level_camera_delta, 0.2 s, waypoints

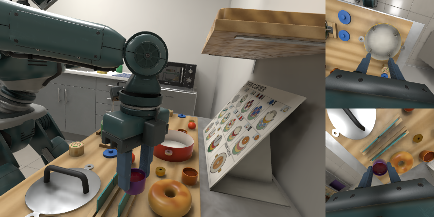R -28 204 281, 0 100 0, 61 0 80, 40. L -52 163 926, 0 100 0, 18 0 98, 49. Base. Camera 1127, 3 26 97, 99 -11 0

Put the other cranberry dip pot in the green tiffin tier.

R482476547500493501461 B500500500
